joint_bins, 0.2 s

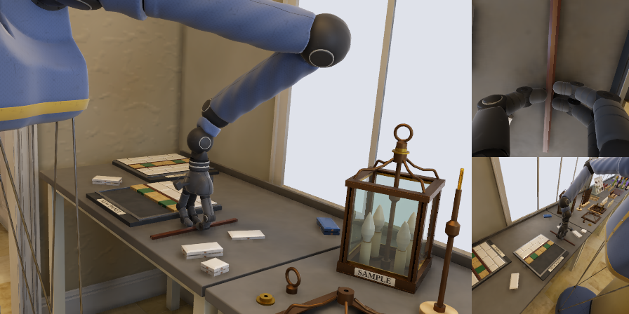R joints 74 60 -119 126 -57 -32 78, 428 -332 9, 0 0 -100, 32 95 0, 8, tips 0 -17 159, 15 14 160, -15 14 160. Torso joints 855. Base. Camera -726 -1179 553, 83 52 -22, 54 -84 6

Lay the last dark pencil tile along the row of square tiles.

128 128 128 129 127 128 129 0 128 128 128 128 128 128 128 128 128 128 128 128 128
